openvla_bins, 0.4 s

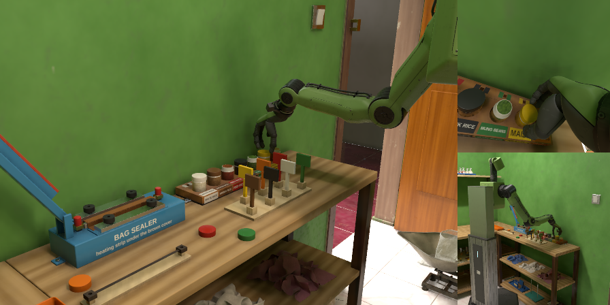R 122 -19 1481, -1 95 31, -52 -27 81, 47, tips 15 16 124, 24 78 126, 6 77 125, -10 40 64. Base. Camera 1320, 1 -95 -30

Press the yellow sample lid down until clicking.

135 143 122 128 124 127 122 128 128 128 128 128 128 128 128 128 128 128 128 128 128 128
